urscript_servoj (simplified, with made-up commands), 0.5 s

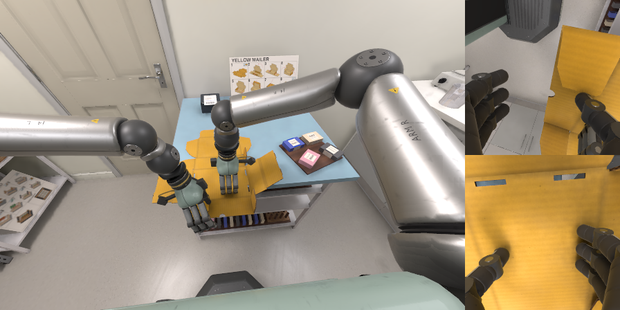R joints 107 12 -114 101 -67 13 -2, 486 -27 20, -1 0 -100, -100 0 1, 79, tips 0 -49 145, 23 48 147, 0 48 147, -23 48 147. L joints 106 39 -110 129 -54 17 4, 350 52 51, -23 -35 -91, 97 0 -24, 79, tips 0 49 145, 23 -47 147, 0 -48 146, -23 -48 147. Torso joints 684. Base. Head -6 47. Camera 131 -8 550, 68 -7 -73, -10 -99 0
right: servoj([1.8737, 0.2145, -1.9927, 1.7597, -1.1675, 0.2354, -0.0399])
right: rq_move(95)
right: set_thumb([0.000, -0.049, 0.145])
right: set_index([0.023, 0.048, 0.147])
right: set_middle([0.000, 0.048, 0.147])
right: set_ring([-0.023, 0.048, 0.147])
left: servoj([1.8492, 0.6793, -1.9191, 2.2450, -0.9370, 0.2988, 0.0759])
left: rq_move(96)
left: set_thumb([0.000, 0.049, 0.145])
left: set_index([0.023, -0.047, 0.147])
left: set_middle([0.000, -0.048, 0.146])
left: set_ring([-0.023, -0.048, 0.147])
set_torso([0.684])
set_base([0.000, 0.000, 0.0000])
set_head([-0.1011, 0.8192])

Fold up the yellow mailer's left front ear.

right: servoj([1.8592, 0.2060, -2.0053, 1.7588, -1.1600, 0.2111, -0.0344])
right: rq_move(93)
right: set_thumb([0.000, -0.051, 0.145])
right: set_index([0.023, 0.048, 0.146])
right: set_middle([0.000, 0.047, 0.147])
right: set_ring([-0.023, 0.046, 0.147])
left: servoj([1.9174, 0.4346, -1.9482, 2.3517, -1.0549, -0.0508, 0.3093])
left: rq_move(92)
left: set_index([0.023, -0.048, 0.146])
left: set_middle([0.000, -0.048, 0.147])
set_base([0.000, 0.000, -0.0002])
